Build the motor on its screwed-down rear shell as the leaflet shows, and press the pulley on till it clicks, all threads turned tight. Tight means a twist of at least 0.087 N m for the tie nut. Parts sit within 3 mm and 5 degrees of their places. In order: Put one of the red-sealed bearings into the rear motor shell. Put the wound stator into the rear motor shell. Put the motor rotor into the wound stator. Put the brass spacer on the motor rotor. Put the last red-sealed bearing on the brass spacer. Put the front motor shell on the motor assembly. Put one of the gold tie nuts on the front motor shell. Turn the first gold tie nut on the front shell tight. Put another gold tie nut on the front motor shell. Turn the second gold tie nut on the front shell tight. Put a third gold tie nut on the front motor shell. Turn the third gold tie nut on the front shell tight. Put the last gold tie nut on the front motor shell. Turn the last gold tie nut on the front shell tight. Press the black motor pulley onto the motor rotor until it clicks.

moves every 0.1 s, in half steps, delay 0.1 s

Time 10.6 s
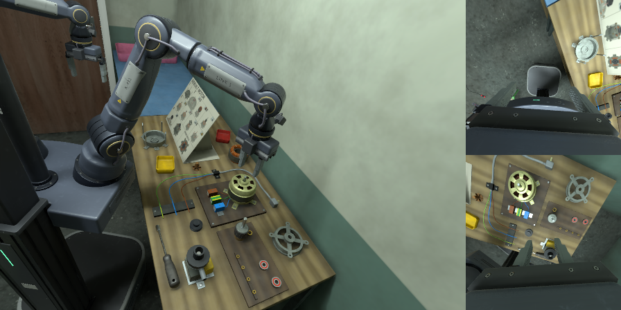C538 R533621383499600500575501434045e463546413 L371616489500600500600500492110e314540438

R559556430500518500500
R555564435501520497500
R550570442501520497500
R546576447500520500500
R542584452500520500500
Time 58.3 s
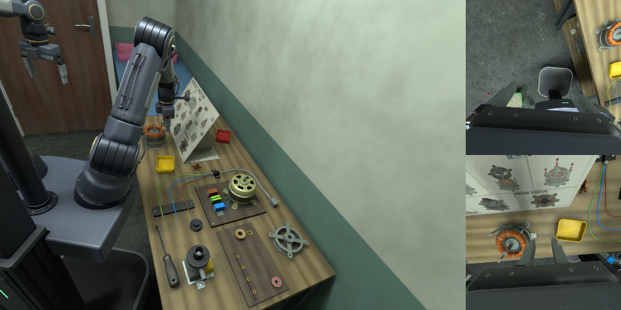C538 R451661484500600501541501409032e453551428 L342616473500600500600500491110e310540403

R573498422
R576498419
R573498422
R573500422
R572500421
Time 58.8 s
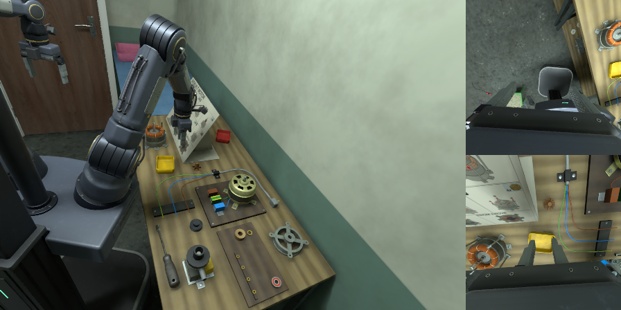C538 R472661463500600501541501409032e463545411 L342616473500600500600500491110e310540403

R572498421
R573498422
R572498421
R572498421
R574498420
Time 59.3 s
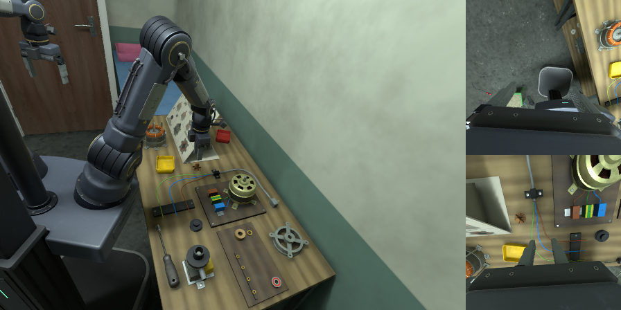C538 R492661442500600501541501409032e467543397 L342616473500600500600500491110e310540403

R574500420
R572500421
R573498422498498501500
R573498422
R572500421500500500500
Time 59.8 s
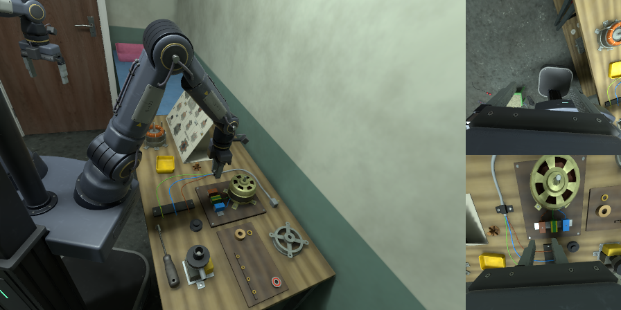C538 R513661420499600500541500409032e470544391 L342616473500600500600500491110e310540403

R571500422
R572500421
R573506422
R572512423
R570524424
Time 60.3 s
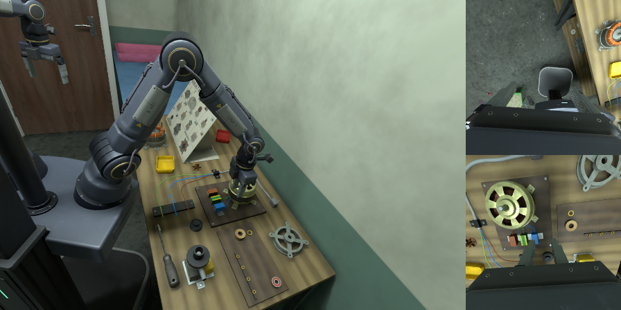C538 R533662399500600500541500409032e477548394 L342616473500600500600500491110e310540403

R566538429
R555556439
R545572450
R528578468
R514578483
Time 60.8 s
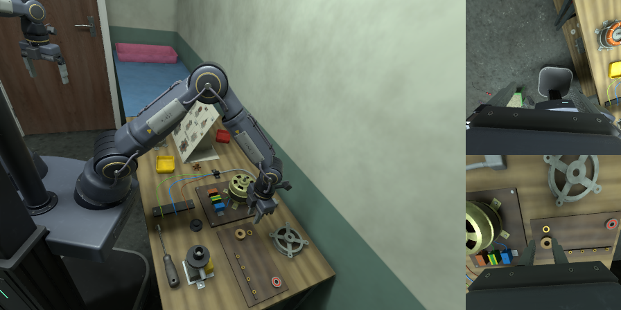C538 R549677383499600500541500409032e494561396 L343616473500600500600500491110e310540403

R503562494
R499544498
R497522499
R497506499502500499500
R497498499
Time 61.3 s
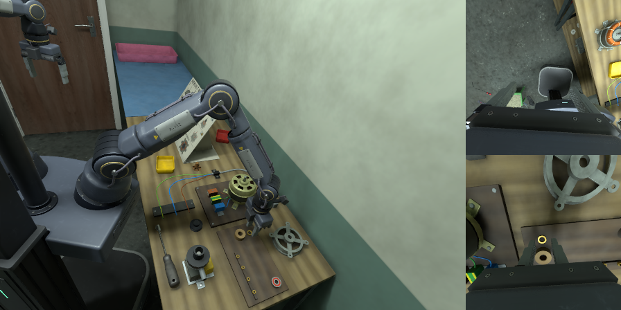C538 R550690381500600500541500409032e503571396 L343616473500600500600500491110e310540403

hold
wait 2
R497498499
R496498500
hold
hold
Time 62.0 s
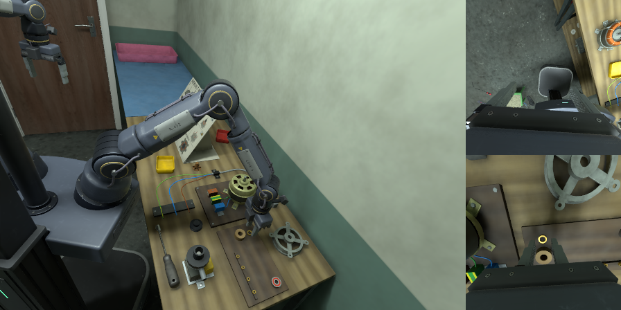C538 R550690382500600500541500409032e503571396 L343616473500600500600500491110e310540403

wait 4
R497510499
R498522501
R498526501
R497522499
R499512498
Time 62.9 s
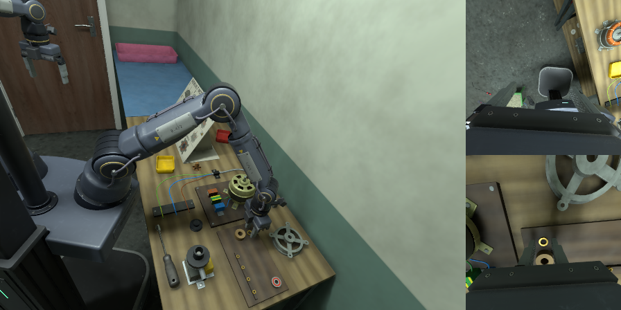C538 R550694382500600500541500409032e504573396 L343616473500600500600500491110e310540403

R499502498
hold
hold
R497498499500500500468
hold
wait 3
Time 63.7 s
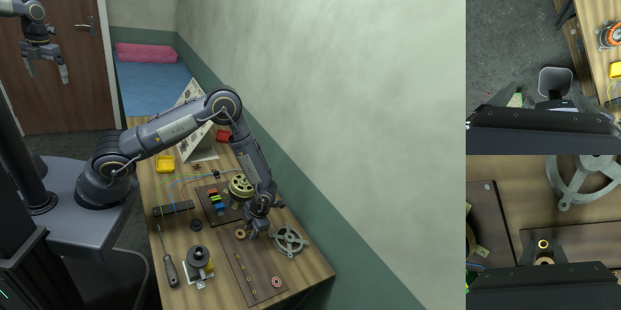C538 R550696382500600500541500409032e505575396 L343616473500600500600500491110e310540403

hold
hold
hold
R499474498
R499448498
R496426500
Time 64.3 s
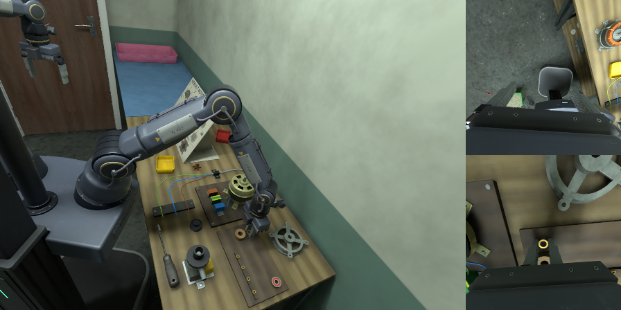C538 R550694382500600500541500409019e504573396 L343616473500600500600500491110e310540403

R490412508
R474410524
R456420541
R442438555
R434452567
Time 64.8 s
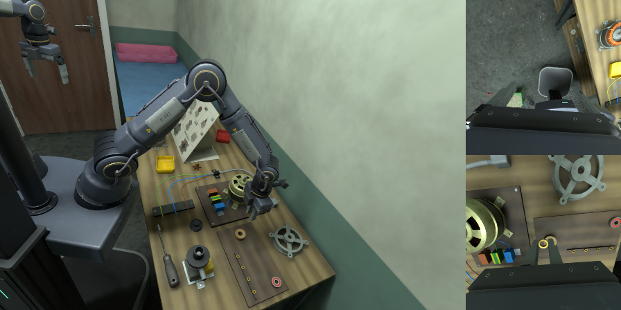C538 R545673387500600500541500409019e491558396 L343616473500600500600500491110e310540403

R428464572
R426472573
R425478574498500501500
R425482574
R426486576500500500500
